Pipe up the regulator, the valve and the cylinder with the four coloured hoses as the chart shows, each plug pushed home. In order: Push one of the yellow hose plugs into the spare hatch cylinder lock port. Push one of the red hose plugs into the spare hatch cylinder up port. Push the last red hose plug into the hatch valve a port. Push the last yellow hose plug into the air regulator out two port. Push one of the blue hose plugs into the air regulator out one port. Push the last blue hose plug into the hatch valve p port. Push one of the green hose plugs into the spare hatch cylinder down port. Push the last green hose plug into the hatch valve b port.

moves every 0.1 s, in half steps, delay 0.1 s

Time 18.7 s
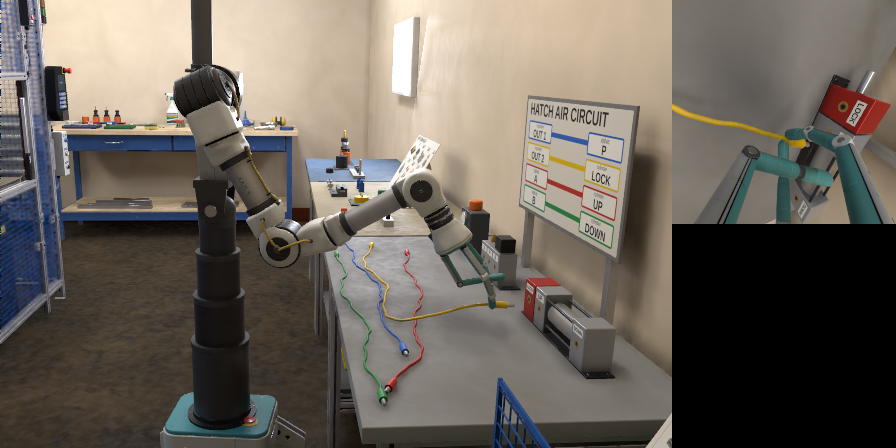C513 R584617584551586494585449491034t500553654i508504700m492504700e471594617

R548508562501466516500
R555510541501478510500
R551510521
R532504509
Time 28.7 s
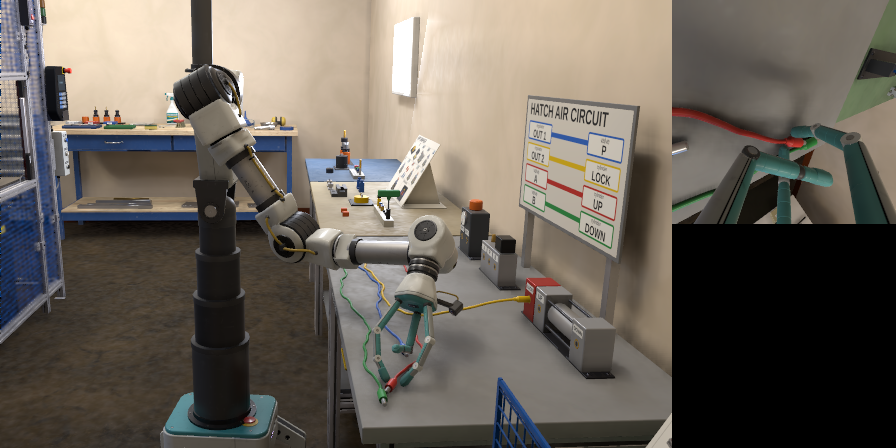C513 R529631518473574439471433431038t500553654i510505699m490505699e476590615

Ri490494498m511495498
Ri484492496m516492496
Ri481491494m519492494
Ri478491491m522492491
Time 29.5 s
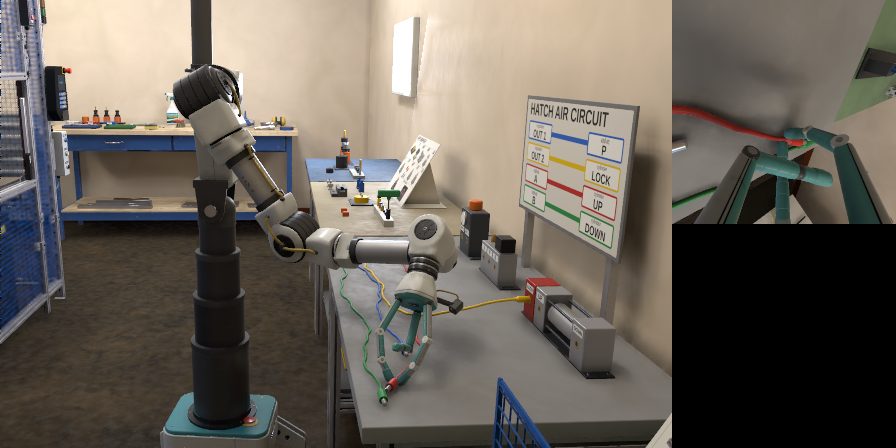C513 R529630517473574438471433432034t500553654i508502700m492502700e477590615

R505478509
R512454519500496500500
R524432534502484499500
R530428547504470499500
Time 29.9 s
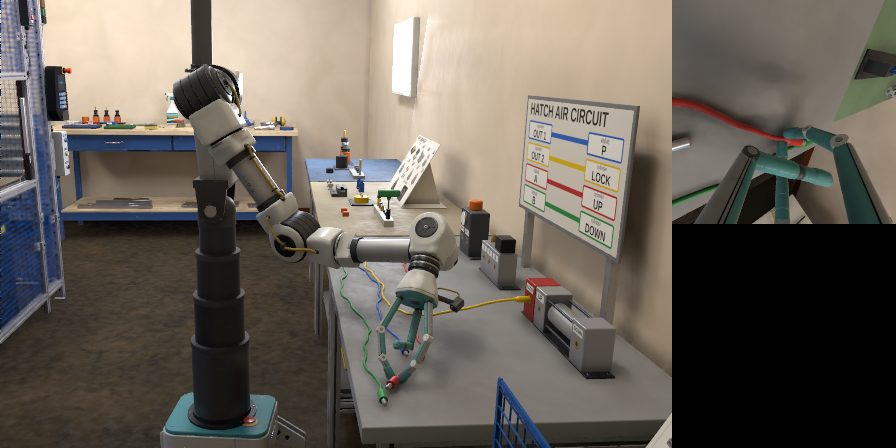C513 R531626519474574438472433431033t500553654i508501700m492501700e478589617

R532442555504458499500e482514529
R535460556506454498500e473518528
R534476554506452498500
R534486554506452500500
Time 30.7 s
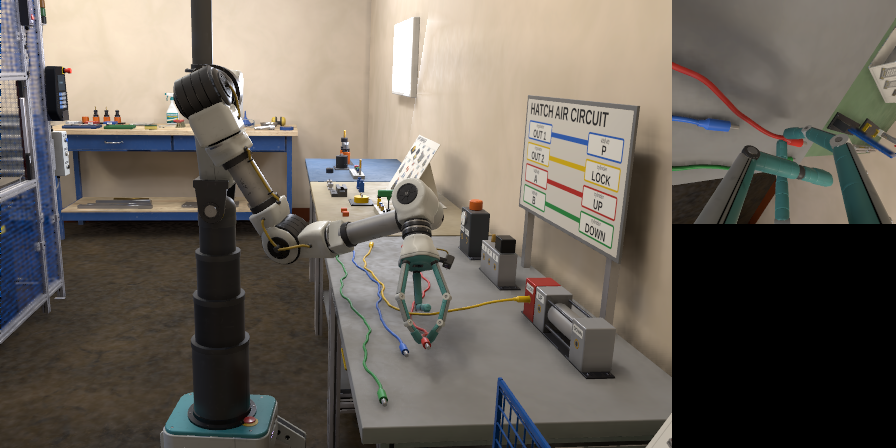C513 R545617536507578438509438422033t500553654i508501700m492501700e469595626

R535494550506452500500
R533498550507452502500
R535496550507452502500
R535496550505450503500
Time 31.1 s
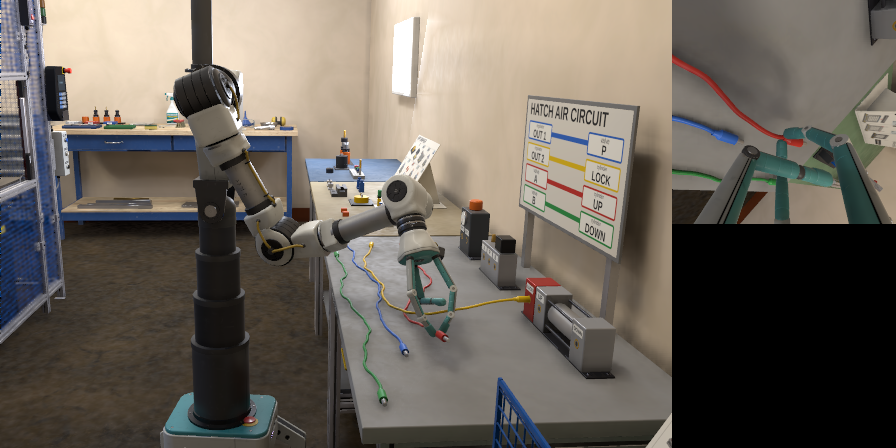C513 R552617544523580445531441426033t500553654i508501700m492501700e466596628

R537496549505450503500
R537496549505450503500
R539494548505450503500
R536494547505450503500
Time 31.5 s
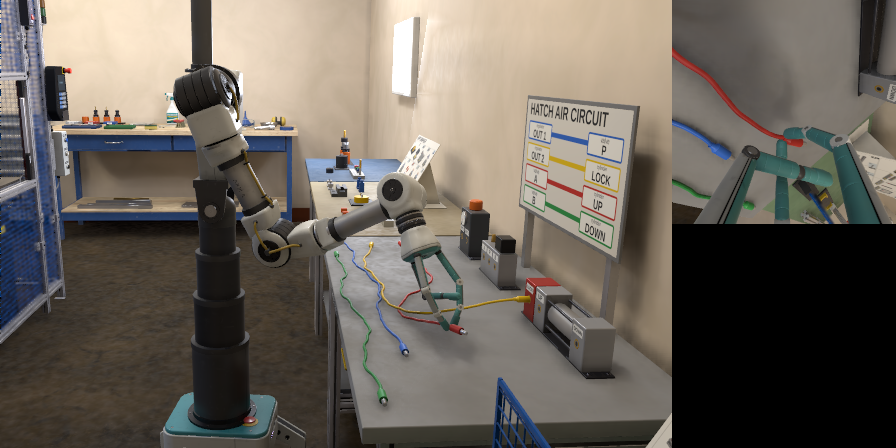C513 R559617553535582456552443436033t500553654i508501700m492501700e464597627

R538494545505452503500e501500470
R538496545504452505500
R540496546504450505500
R540496546504450505500
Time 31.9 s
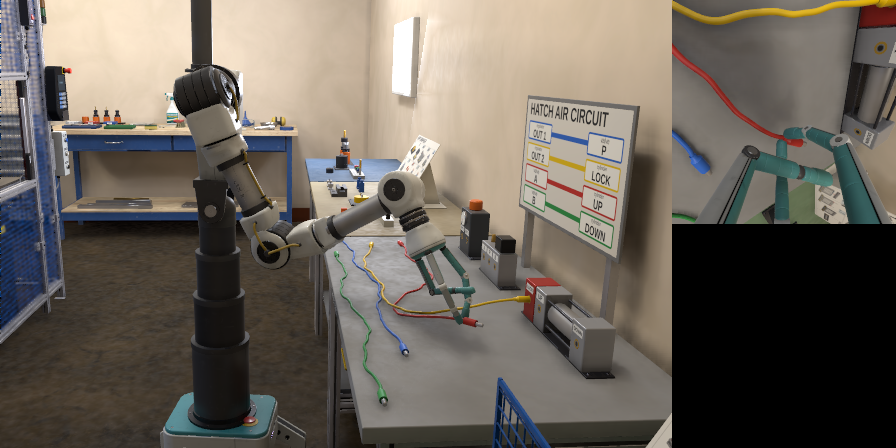C513 R566617561544584469569446452033t500553654i508501700m492501700e465597623

R540496546503450503500
R542496545504452505500
R544496545504450505500
R547496542502450506500
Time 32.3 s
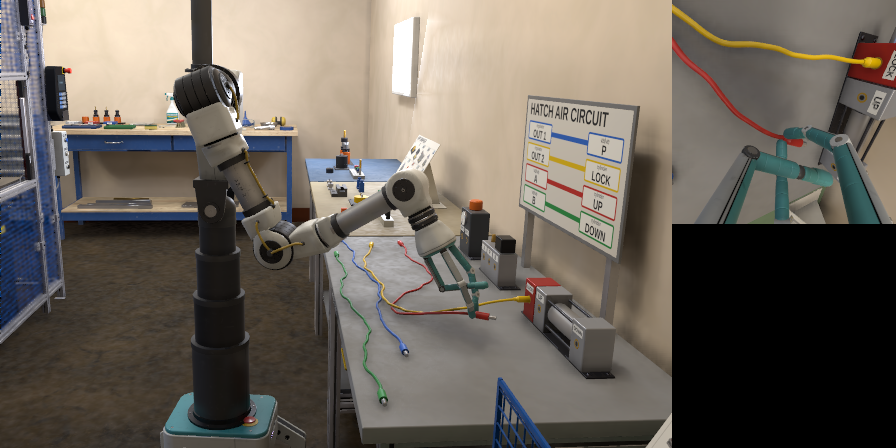C513 R574617569548586483581449472033t500553654i508501700m492501700e468595618

R551498540501450504500
R555500539501452504500
R566504535501458504500
R577508530501466504500
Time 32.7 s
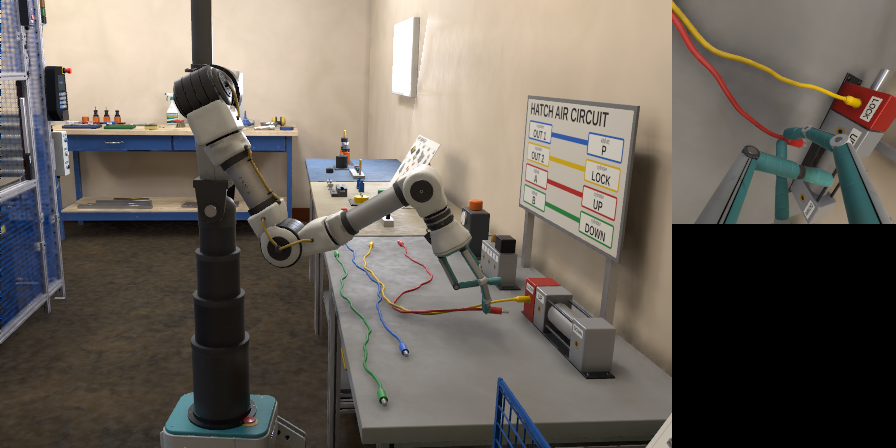C513 R583617576548588497587452496033t500553654i508501700m492500700e474591612

R573510523501478502500
R559508514
R534504508
R516500503
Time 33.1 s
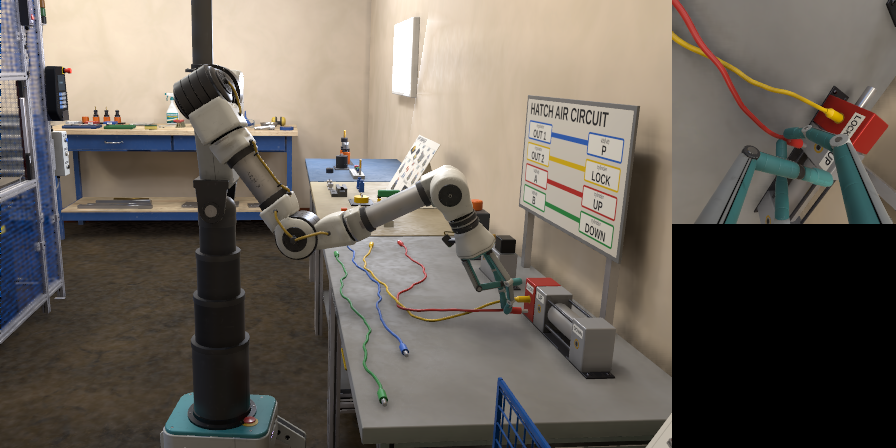C513 R595619580547588504588453507033t500553654i508501700m492500700e481586610

hold
hold
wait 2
R502490506
R506486511
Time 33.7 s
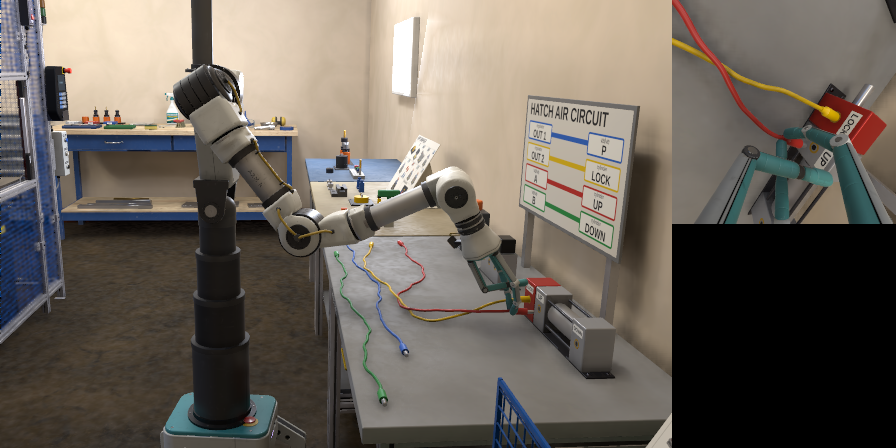C513 R596620580547588504588453507033t500553654i508501700m492500700e482586610

R510486511
R509490508
R508494504
R508496504
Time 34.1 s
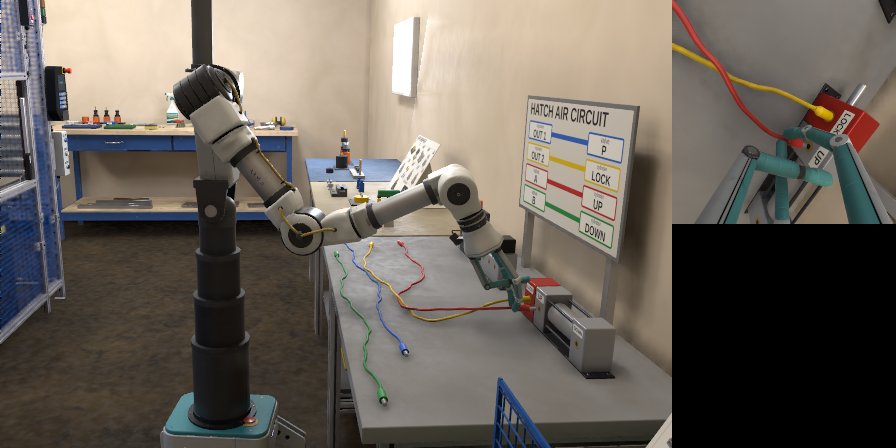C513 R598618581547588504588453507033t500553654i508501700m492500700e483584610

R509498503
R511498503
R512498498499500496500
R511500496499500492500
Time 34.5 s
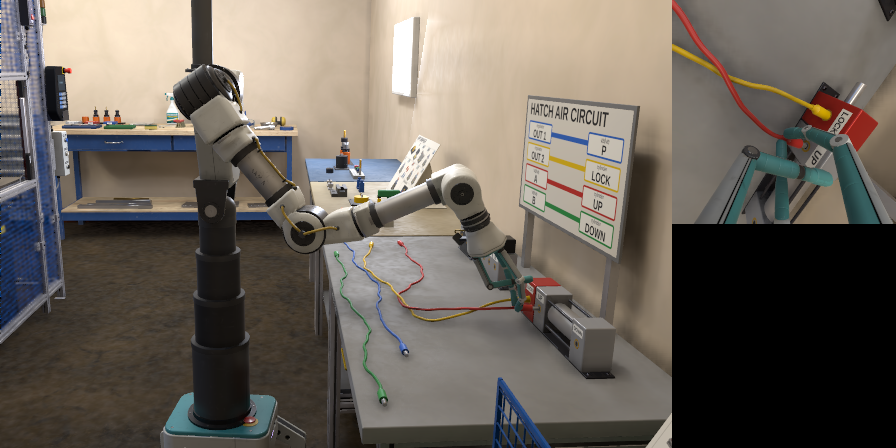C513 R600618581547588504588453507033t500553654i508501700m492500700e484583610

R511500496501500483500
R513498500503500476500
R518496503503500476500
R525494505502500480500
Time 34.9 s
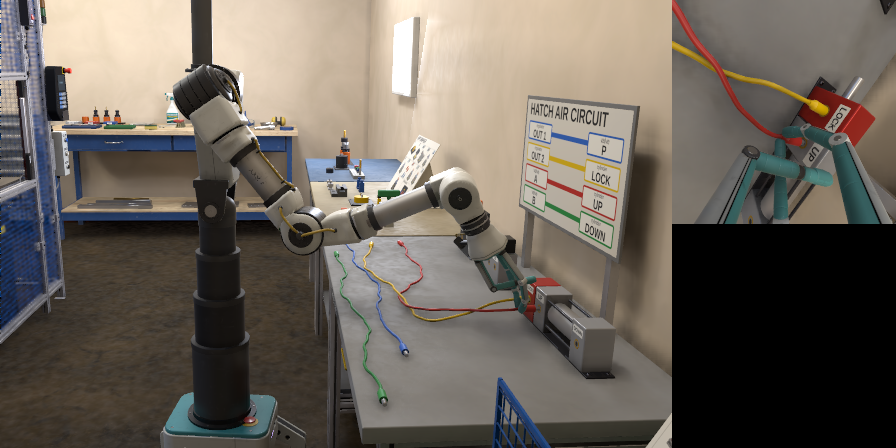C513 R602618581555584504583445507034t500553654i509498700m493497699e481586610

R533490504
R540488506
R535488505
R523490505
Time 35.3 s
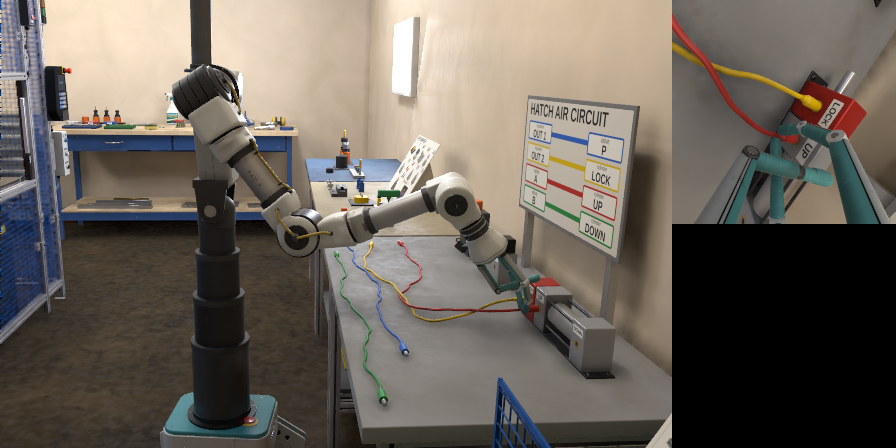C513 R606618581559581505581441506040t500553654i509490698m493489697e483585610

R501496504i492517500m505518501
R484502503i494518501m502520502
R475504502i495518501m500521502
R475500502i493517500m503519500
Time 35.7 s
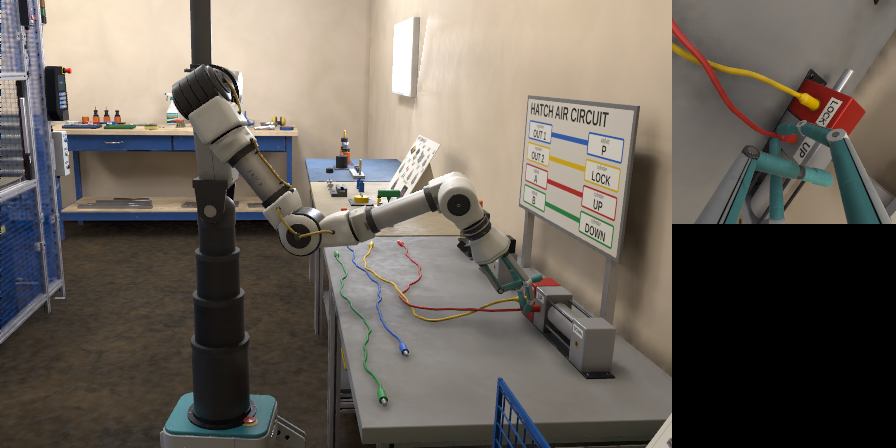C513 R605618581559581505580441506036t500553654i509496698m491497698e480587610

R482498502i488514498m509516499
Ri482510496m516511497
hold
R498500501i498487499m502483499
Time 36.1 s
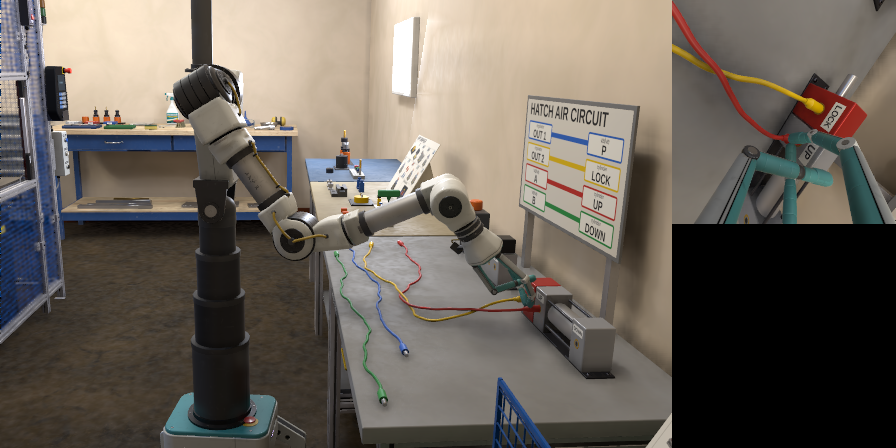C513 R603618581560580505580440506043t500553654i504512698m497518699e478588611

Ri499489499m499481499
Rm498483499
Ri509506500m490504500
Ri510510500m493514499
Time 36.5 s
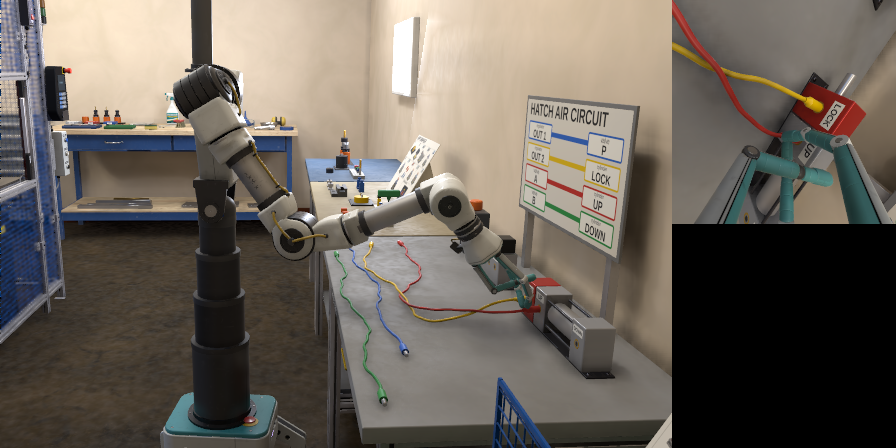C513 R603618580560580505579440506030t500553654i504501698m494505699e478588610

Ri509510499m495517498
Ri512510499m493508500
Ri508504501m493497501
Ri505500502m494492502
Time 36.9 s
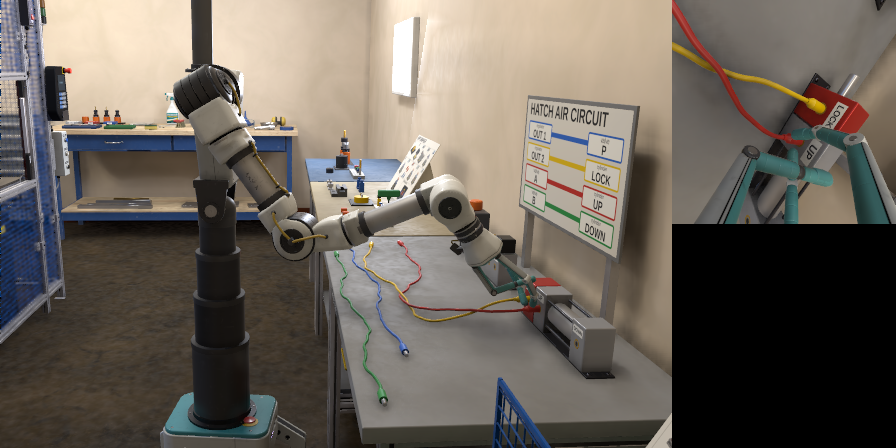C513 R603619581560580505580440506054t500553654i517513697m486521697e478588611

Ri500497502m497493501
Rm499495501
Ri499499501
hold
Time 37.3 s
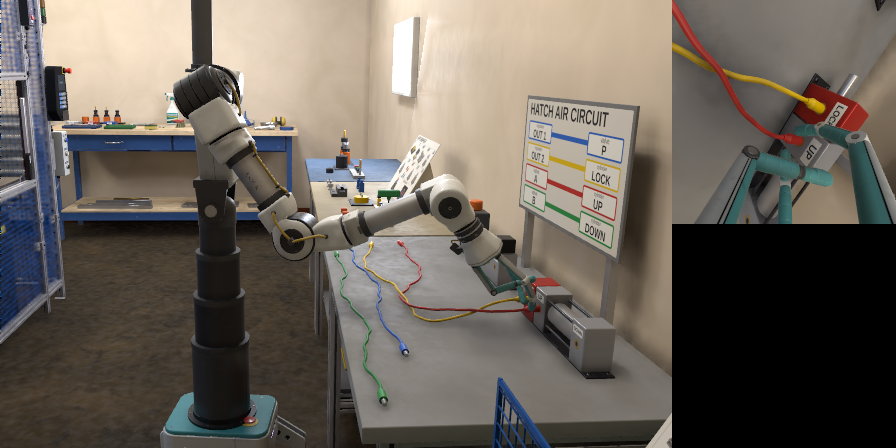C513 R603619581560580505580440506052t500553654i519512700m481511699e478588611

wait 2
R482476504
R467454509
R449440537500494500500
R439442572500488500500e475520533
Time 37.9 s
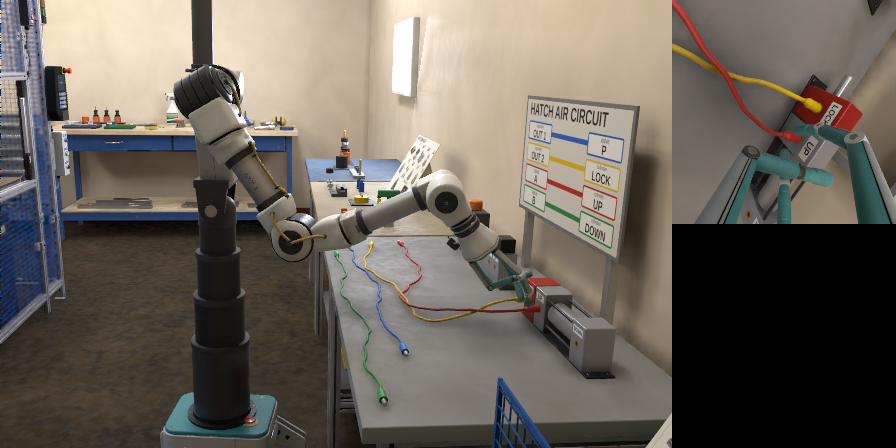C513 R598613582560580505580440507052t500553654i519512700m481511699e476590611

R441458605500476500500
R448478624499468498500
R456492632499460498500
R460500635501456497500
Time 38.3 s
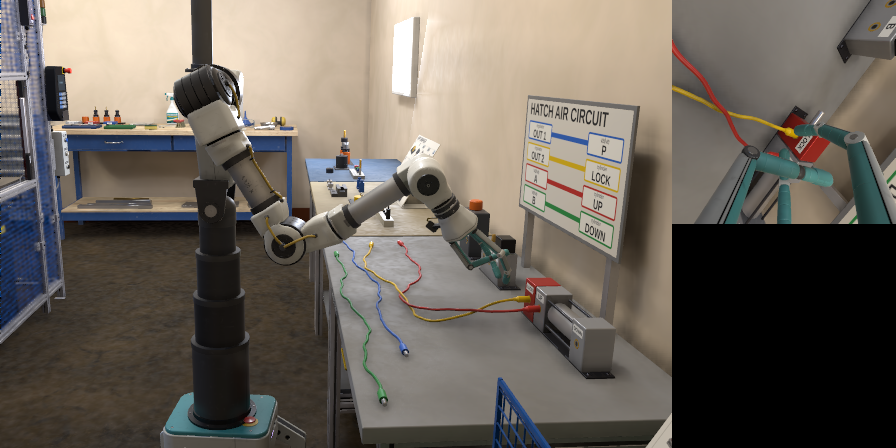C513 R590609601559579514577439519052t500553654i519512700m481511699e471594618

R464502636502454499500
R464502636502452499500
R467504637502452499500e487508525
R465502638502452499500e490506526
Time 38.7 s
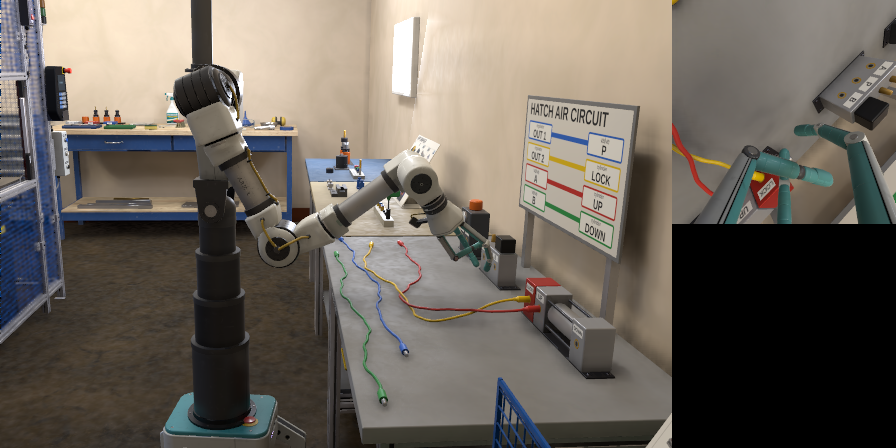C513 R584609624554579529569439538052t500553654i519512700m481511699e467596622

R467502639504452499500e494504527
R467502637504452499500e497500524
R467504637504452499500e500498525
R467504639501452497500
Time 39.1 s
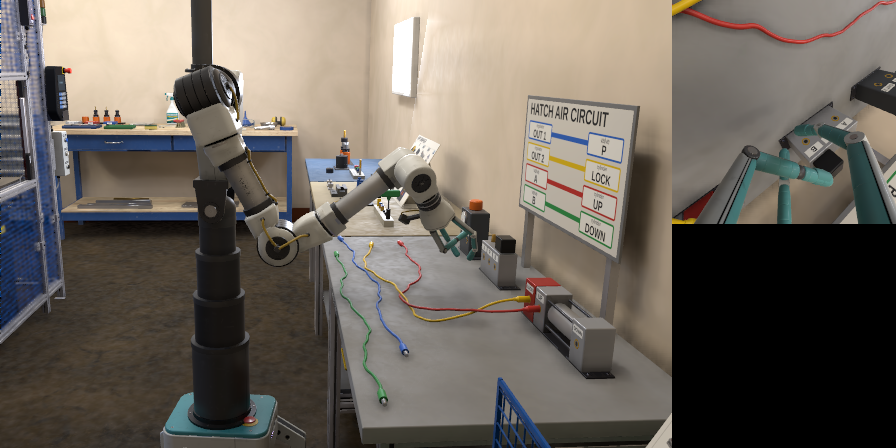C513 R579610648545578544556437555052t500553654i519512700m481511699e466596627

R469504638502452499500
R469502638502454499500
R471502638504454499500
R470504640504454499500e521486533
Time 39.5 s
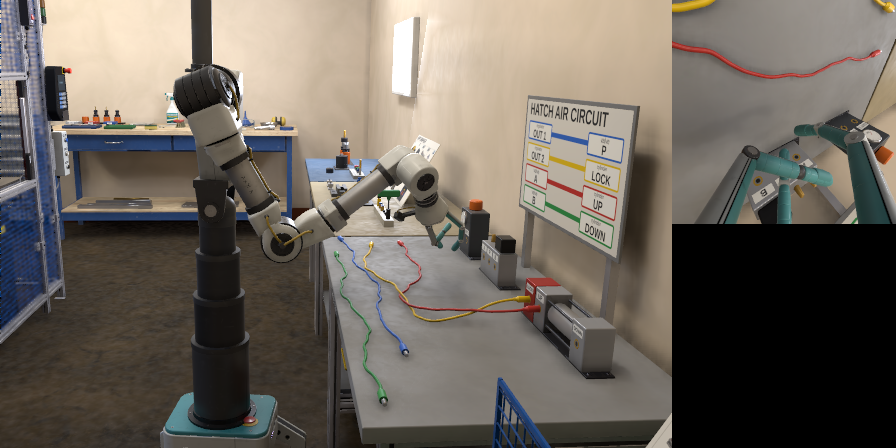C513 R573611672532577555539437567052t500553654i519512700m481511699e467595631

R472502640504454499500e527482538
R470502642504454499500e531478536
R472502640502454499500e540474512
R470502642504454499500e546470512
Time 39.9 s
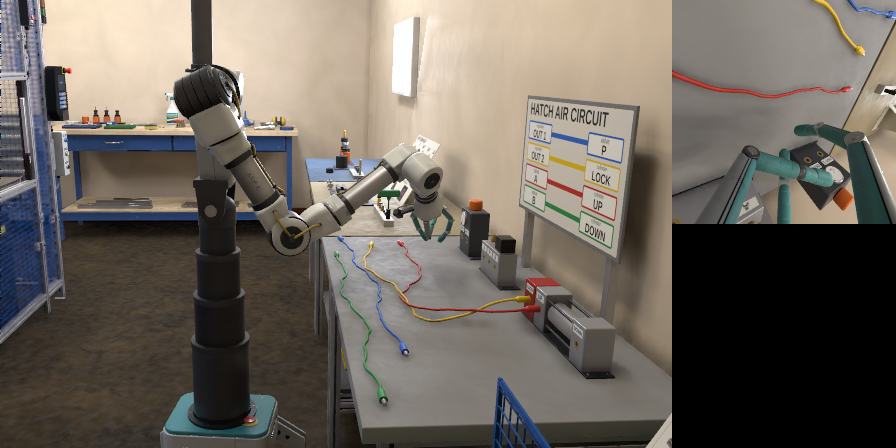C513 R568612696517576563520435574052t500553654i519512700m481511699e472592637

R472504640502454499500e550464518
R472506640504454499500e556458518
R472510640504454499500e559452527
R471516638504456501500e557448538
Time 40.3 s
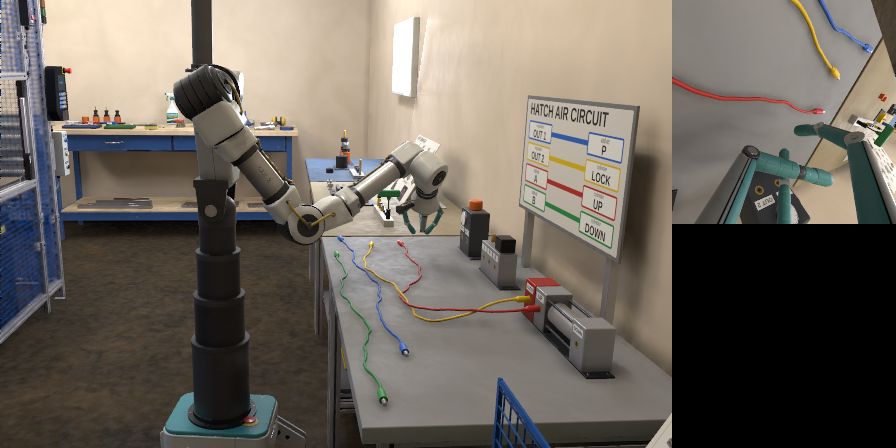C513 R563613719499575566499434575052t500553654i519512700m481511699e481586640

R470526634503464501500e551448540
R470534623502472499500e539454542
R474538601502484499500e528464529
R478536574502490499500e518476517
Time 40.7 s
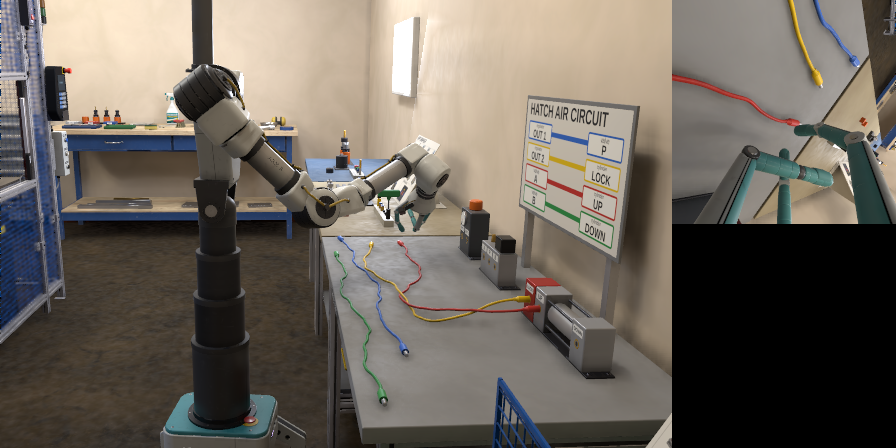C513 R557618740487575565486433573052t500553654i519512700m481511699e488578646

R485524545e513486506
hold
hold
hold
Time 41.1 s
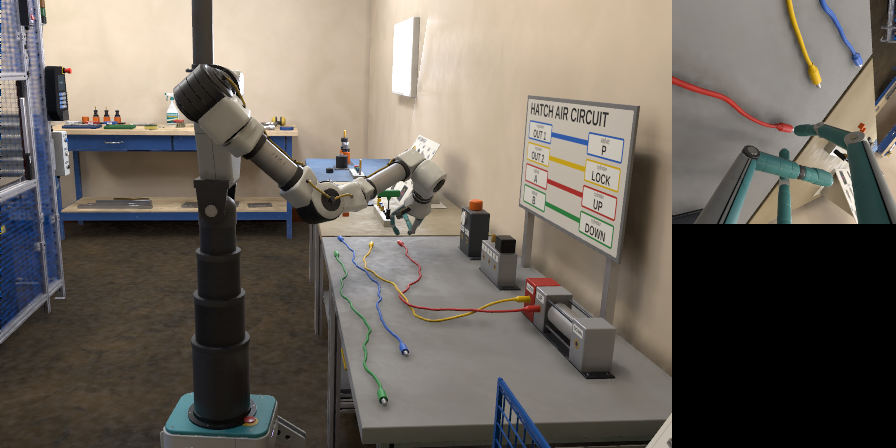C513 R556621745486574565484433573052t500553654i519512700m481511699e489576647

hold
R494520508
R492540515
R490554516
R493550511
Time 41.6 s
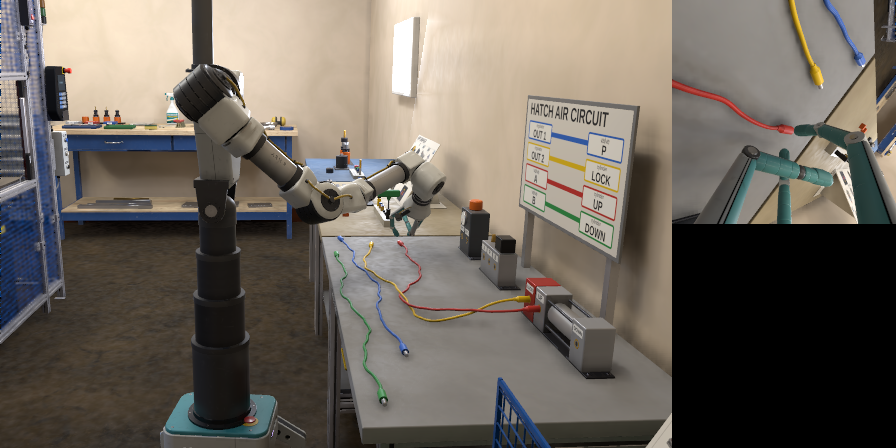C513 R555625747485574566484433572052t500553654i519512700m481511699e489577648

R496532506
hold
R498504501
R498500501
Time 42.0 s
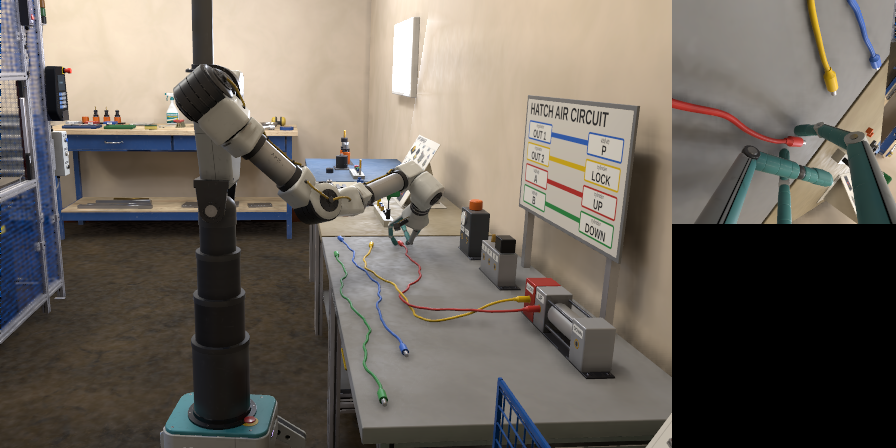C513 R555631747486574566485433572052t500553654i519512700m481511699e488577649

hold
hold
Ri486491499m514491499
hold
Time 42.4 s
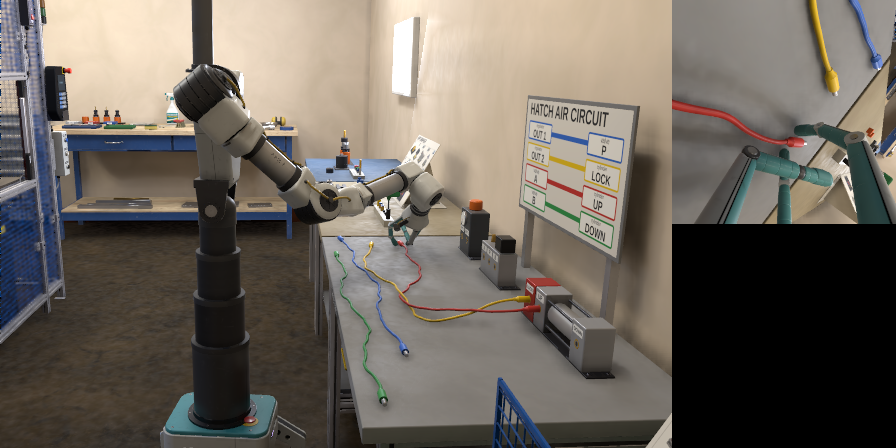C513 R555631747486574566485433572048t500553654i517510700m484510699e488577649

Ri486492498m513492498
Ri489493497m512492497
Ri483490495m517490495
Ri481490494m518490494
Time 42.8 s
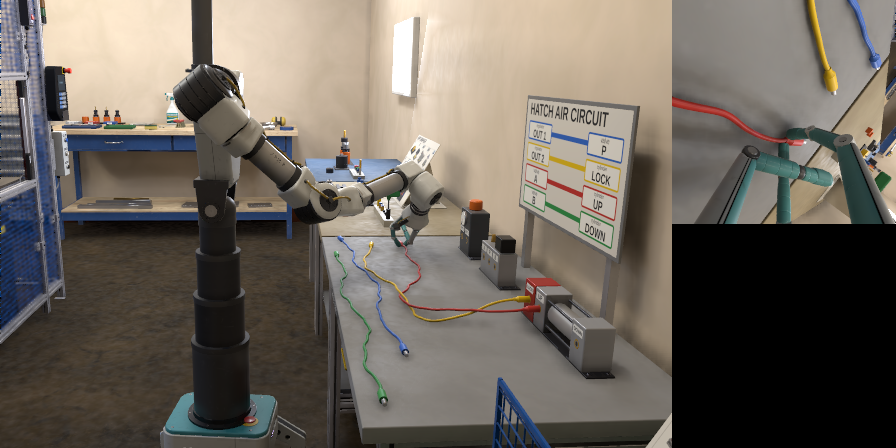C513 R555630748486574566484433572035t500553654i509504700m491504700e488577649

Ri478490491m521490491
Ri476492490m523491490
Ri475493490m525493490
Ri474495489m526494489
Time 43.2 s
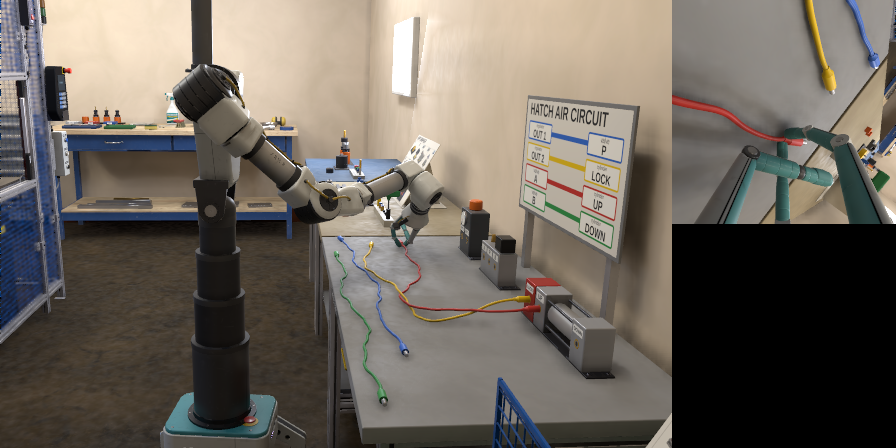C513 R555630748486574566484432572034t500553654i508502700m492502700e488577649

Ri473497489m527496489
Ri472498489m527498489
Ri472499489m528499489
Ri471500489m528499489
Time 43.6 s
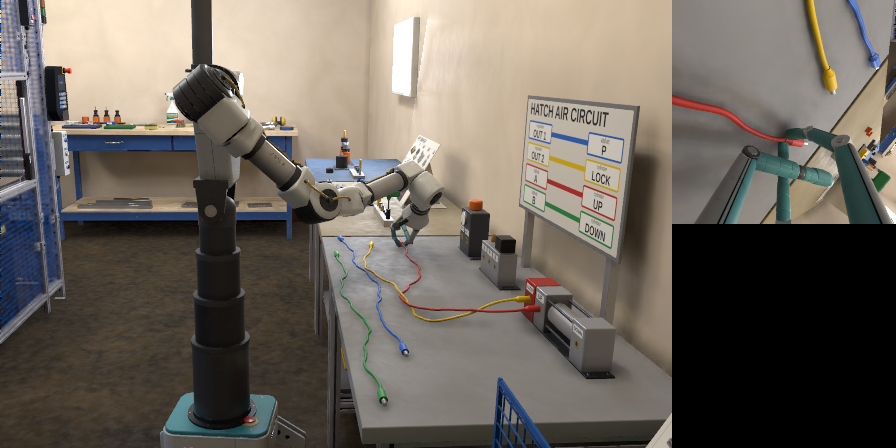C513 R555630747486574566484433572034t500553654i508504700m492504700e488577649

R499490496
R503468491
R509446476497510499500
R512432458496522499500
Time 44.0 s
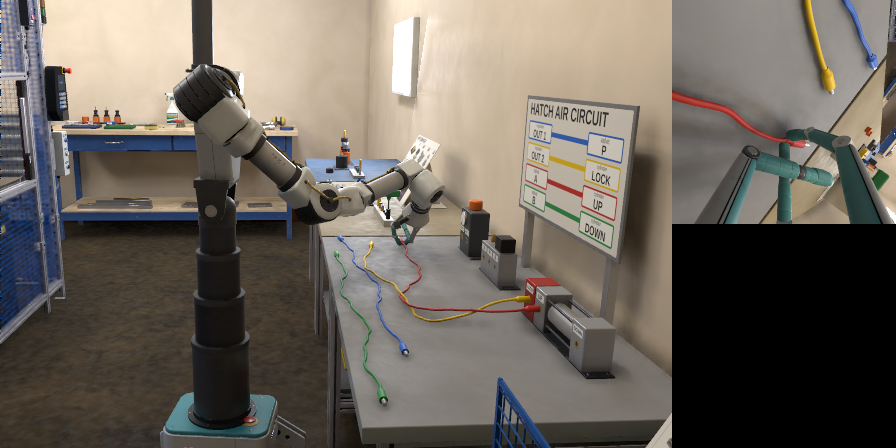C513 R556627746486574566485433573035t500553654i507505700m492505700e488577648

R512438446494534500500
R510452440494542500500
R509468438494546500500
R509480438494548500500
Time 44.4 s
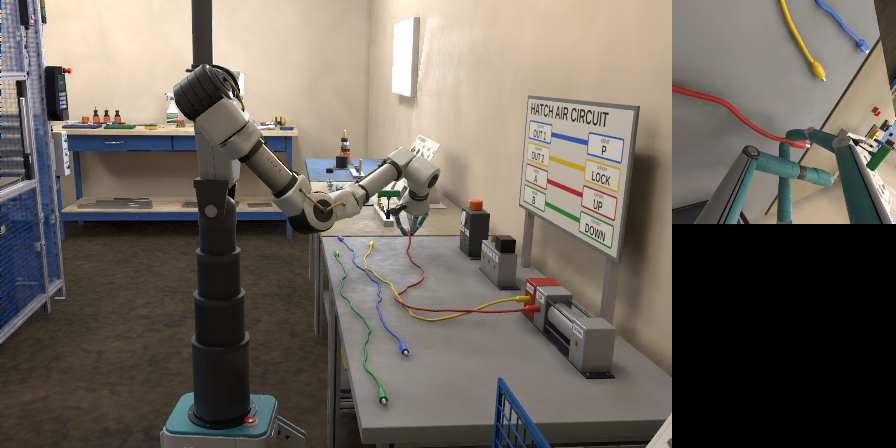C513 R559618736501577564501436577035t500553654i507505700m492505700e483584640

R510486440494548500500
R510492440494548500500
R510496440494546502500
R510498440494546502500
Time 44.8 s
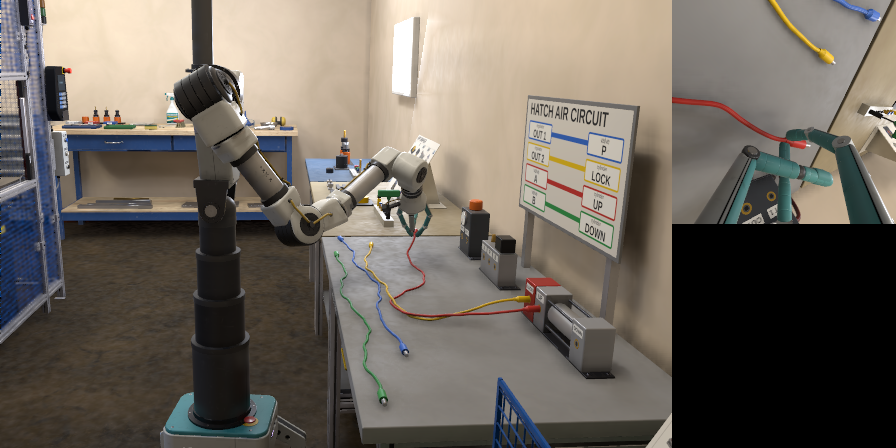C513 R562617725518579559523438575035t500553654i507505700m492506700e476590636

R512498439492546502500
R511498442492548502500
R513496443492548502500
R513498443495548504500e468514512
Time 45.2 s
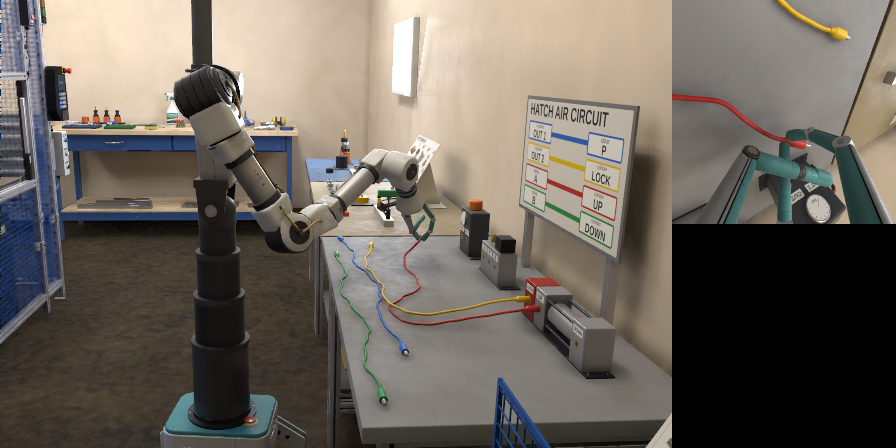C513 R565617715531581550543441569035t500553654i507505700m492506700e470594635

R513496443495548504500
R513498443495548504500
R514496445493548504500
R516498444493548504500
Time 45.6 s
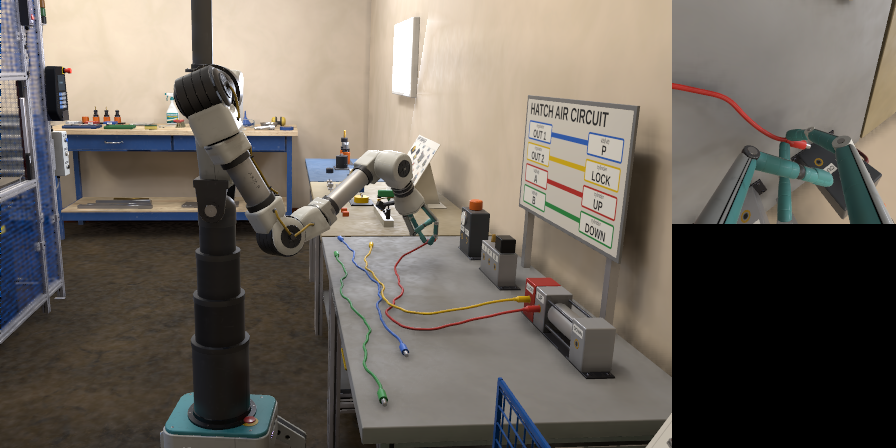C513 R568617704541583538562444555035t500553654i507505700m492506700e465595638

R516496444495546504500
R516498446495546504500
R518498446496548506500
R521498447496548506500
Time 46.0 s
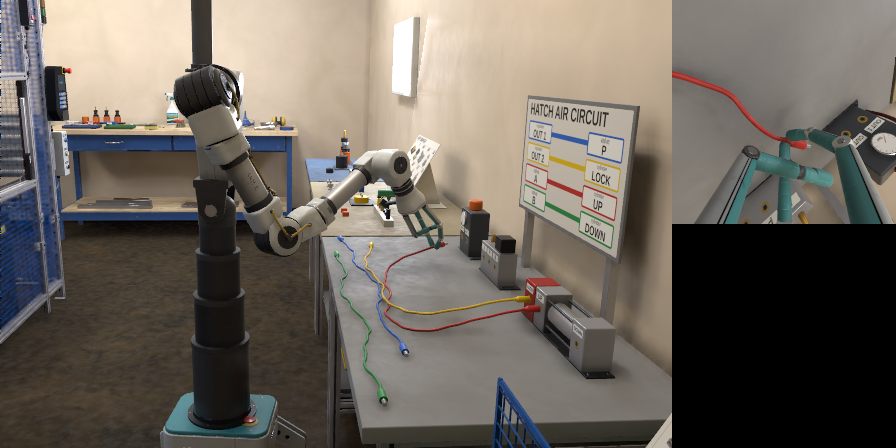C513 R571617694547585524576447538035t500553654i507505700m492506700e464596640

R525498448496548506500
R531498452497548505500
R545504456497544505500
R560508466497538505500e547472514
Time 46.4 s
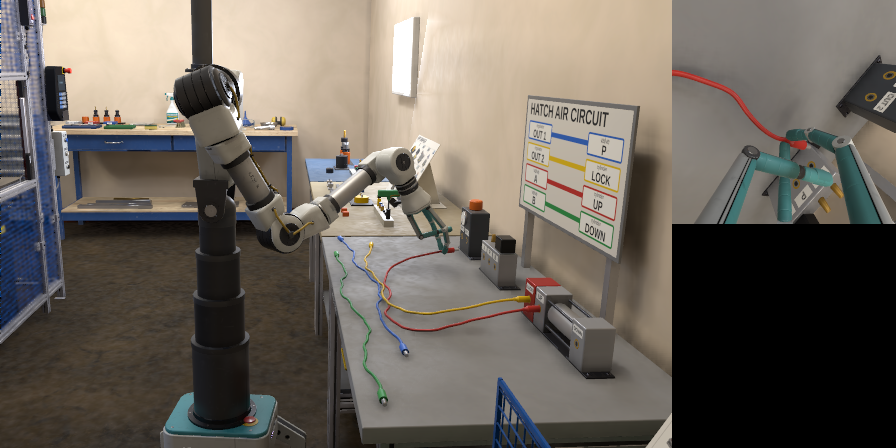C513 R576617684548587510585451517035t500553654i508505700m492506700e466594644

R569510478499526503500e561468493
R561512489e557472482
R545508496e543478482
R523504501500502500500e522488491
